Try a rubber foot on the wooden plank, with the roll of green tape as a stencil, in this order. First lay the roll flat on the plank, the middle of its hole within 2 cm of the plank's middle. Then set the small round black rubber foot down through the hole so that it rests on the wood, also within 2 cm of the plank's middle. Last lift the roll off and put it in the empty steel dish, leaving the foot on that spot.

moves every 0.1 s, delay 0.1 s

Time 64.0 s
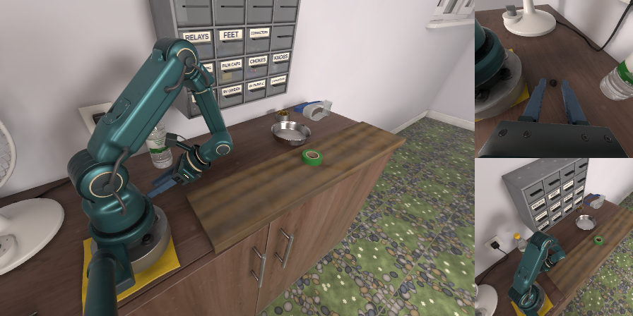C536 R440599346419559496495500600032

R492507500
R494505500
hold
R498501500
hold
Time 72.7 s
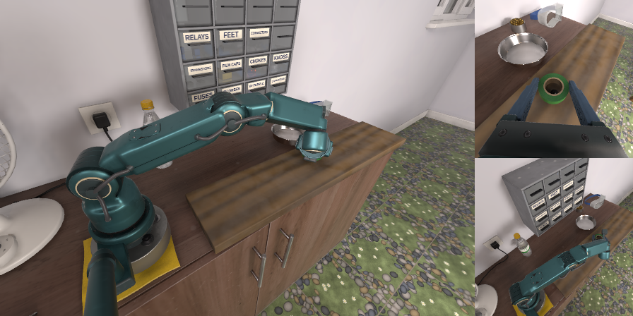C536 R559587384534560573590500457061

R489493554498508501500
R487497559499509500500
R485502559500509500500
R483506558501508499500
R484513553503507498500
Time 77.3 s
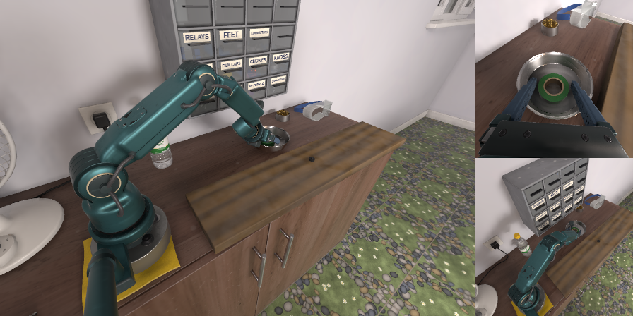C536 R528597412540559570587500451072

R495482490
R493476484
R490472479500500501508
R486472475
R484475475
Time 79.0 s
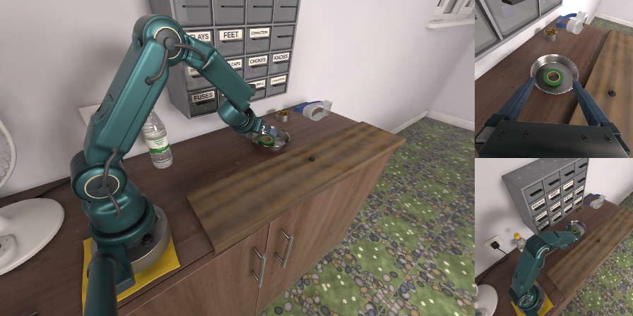C536 R520581398540559570587500451080

done
